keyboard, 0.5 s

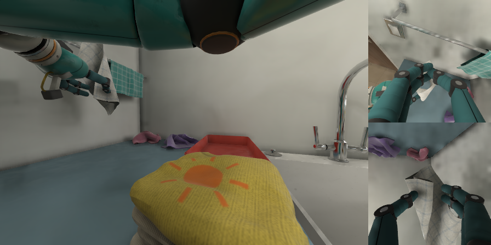R -272 -82 381, -7 26 96, -100 1 -7, 46, tips 0 -32 146, 12 31 147, -12 31 147. L -290 -279 409, -71 68 18, 12 -14 98, 0, tips 0 4 145, 12 -2 145, -12 -1 147. Base. Head -3 3. Camera 156, 0 5 100, 100 0 0

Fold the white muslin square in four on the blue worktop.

R> d1 w9
